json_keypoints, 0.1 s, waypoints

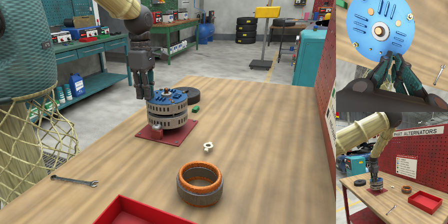R 648 -226 149, 1 -1 -100, -30 -95 1, 9. Camera 802 -954 424, -10 90 -42, 100 9 -4
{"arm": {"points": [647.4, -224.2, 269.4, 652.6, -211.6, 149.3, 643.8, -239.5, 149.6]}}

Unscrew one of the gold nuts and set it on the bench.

{"arm": {"points": [647.8, -230.7, 268.1, 646.2, -218.5, 148.0, 650.4, -244.6, 148.3]}}
